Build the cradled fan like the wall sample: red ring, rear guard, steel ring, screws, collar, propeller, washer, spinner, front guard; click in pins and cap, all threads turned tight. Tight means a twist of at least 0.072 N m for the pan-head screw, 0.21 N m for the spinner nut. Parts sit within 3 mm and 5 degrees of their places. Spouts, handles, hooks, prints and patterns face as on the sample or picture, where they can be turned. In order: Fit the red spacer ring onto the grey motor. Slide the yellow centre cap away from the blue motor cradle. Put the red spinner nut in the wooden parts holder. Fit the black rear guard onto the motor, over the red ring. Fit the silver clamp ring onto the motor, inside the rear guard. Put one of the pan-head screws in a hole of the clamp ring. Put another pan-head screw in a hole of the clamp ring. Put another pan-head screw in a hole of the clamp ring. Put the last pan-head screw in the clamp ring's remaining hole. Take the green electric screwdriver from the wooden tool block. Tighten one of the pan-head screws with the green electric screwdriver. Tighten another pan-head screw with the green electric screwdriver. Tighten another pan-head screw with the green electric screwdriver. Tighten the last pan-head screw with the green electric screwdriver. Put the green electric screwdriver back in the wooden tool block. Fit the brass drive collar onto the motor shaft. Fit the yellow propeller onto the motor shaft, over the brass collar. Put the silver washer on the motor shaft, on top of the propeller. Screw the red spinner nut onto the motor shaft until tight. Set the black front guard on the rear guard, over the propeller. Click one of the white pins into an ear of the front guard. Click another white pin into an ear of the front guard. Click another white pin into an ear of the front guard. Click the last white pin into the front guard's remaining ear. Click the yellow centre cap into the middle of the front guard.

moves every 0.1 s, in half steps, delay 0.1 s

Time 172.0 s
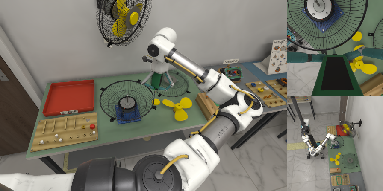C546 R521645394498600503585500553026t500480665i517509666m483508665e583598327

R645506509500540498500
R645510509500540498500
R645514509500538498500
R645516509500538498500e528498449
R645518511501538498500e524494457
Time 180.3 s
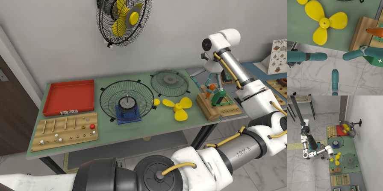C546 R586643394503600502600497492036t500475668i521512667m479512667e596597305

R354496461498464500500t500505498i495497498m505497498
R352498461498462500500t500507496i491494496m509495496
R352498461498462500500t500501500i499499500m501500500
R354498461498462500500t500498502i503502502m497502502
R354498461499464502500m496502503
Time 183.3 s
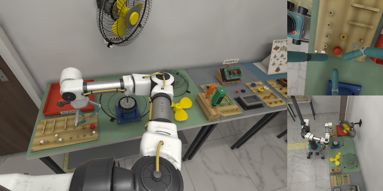C546 R428683366500600499506501600032t500478667i520512667m480511668e521609362

R449586509502474501500
R462566505500480502500
R476540502
hold
hold
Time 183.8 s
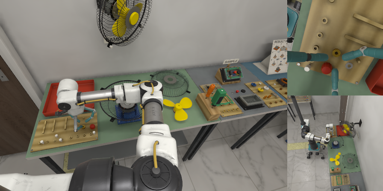C546 R420698368500600500491500600032t500478667i520512667m480511668e512619361

R498500499
hold
hold
hold
hold
R500500500
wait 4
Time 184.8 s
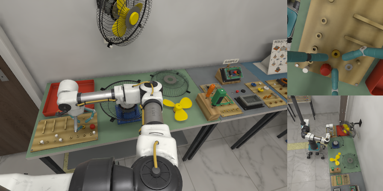C546 R420699368499600500491500600032t500478667i520512667m480511668e512620360

R497522497
R495544497
R493558498
R493554498
R498536499
hold
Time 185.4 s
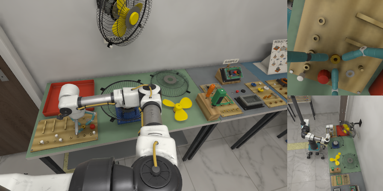C546 R419706368500600500491500600032t500478667i520512667m480511668e510624359

hold
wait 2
Rt500500501
Rt500504501i496497501m505498500
hold
Rt500505500i496497500m505497500
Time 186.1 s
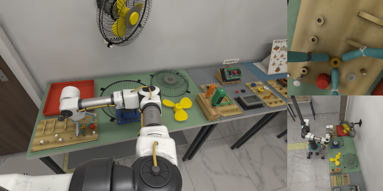C546 R419709368500600500491500600032t500478667i519511667m481511668e510625359

Rt500505500i495497499m504497500
Rt500505501i495498500m504497500
R498500499t500500501i499500499m501499499
Rt500502498i496498497m504498497
Ri495497496m505497496
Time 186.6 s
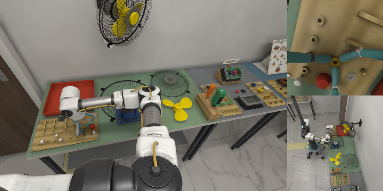C546 R419709368499600500491500600019t500485668i514508669m486508668e510625359

R498492499t500503498
R500476498i496498498m504498498
R502452500
R506430500e509460512
R514408505e514448513
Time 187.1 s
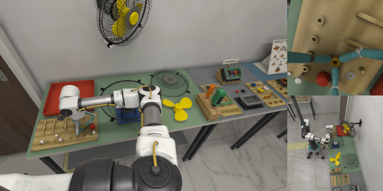C546 R419706368499600500491500600018t500485666i514508667m487507667e511624359

R519388510e524434514
R525374510
R532368512500498498500
R541368516
R552374524
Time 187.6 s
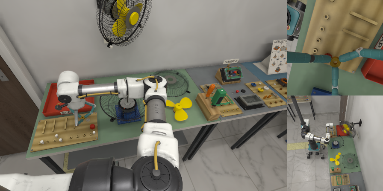C546 R424685370499600500491500600018t500485666i514508667m487508667e516612362

R570388534
R589408541
R605432548
R615456553
R622476556e604484469
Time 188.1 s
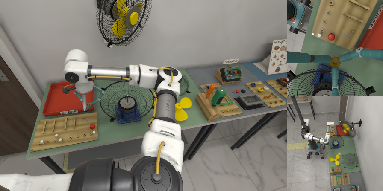C546 R438664377500600500490500600018t500485666i514508667m487508667e528601361

R624488557
R626494559
R626498557
R620498556
R610498550
